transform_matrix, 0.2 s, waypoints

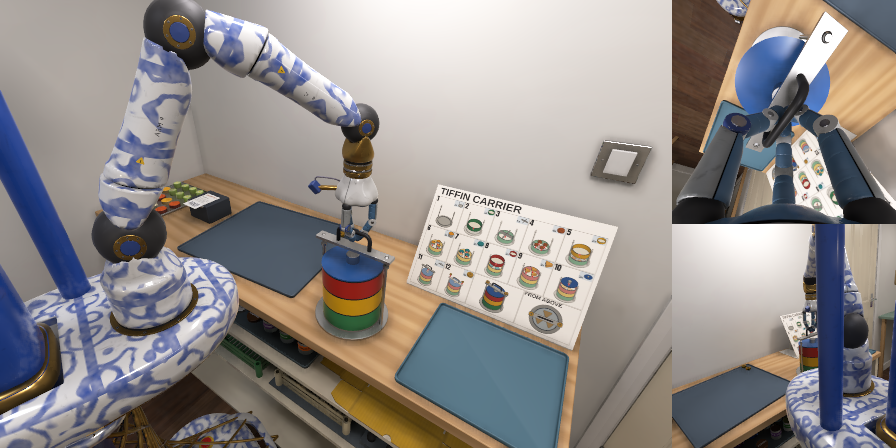R 470 -132 243, -1 2 -100, 96 30 0, 0, tips 0 -7 146, 5 3 147, -6 3 147. Base. Camera 23 -621 648, 54 68 -50, 78 -63 0
matrix: -0.296 0.955 -0.008 0.470 0.955 0.296 0.016 -0.132 0.017 -0.003 -1.000 0.243; gripper: 0.000; thumb: 0.000 -0.007 0.146; index: 0.005 0.003 0.147; middle: -0.006 0.003 0.147
base: 0.000 0.000 0.000

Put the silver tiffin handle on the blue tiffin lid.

matrix: -0.289 0.957 -0.001 0.471 0.957 0.289 0.008 -0.133 0.008 0.001 -1.000 0.232; gripper: 0.007; thumb: 0.000 0.006 0.139; index: -0.013 -0.007 0.135; middle: 0.011 -0.006 0.135
